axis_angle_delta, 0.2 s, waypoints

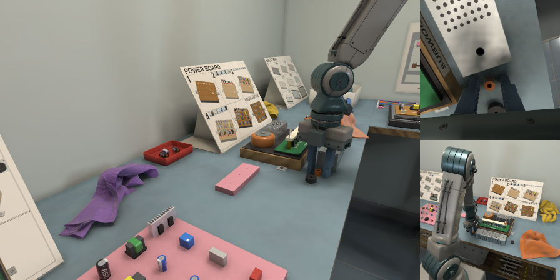R 406 68 815, 0 1 -100, -97 25 0, 29. Base. Camera 309 660 1105, 56 -76 -35, -81 -58 -4

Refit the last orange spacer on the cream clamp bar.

position: 0.0 0.0 0.0; rotation: 0.01 0.03 -1.00 0.5; gripper: 1.0
base: 0.0 0.0 0.0
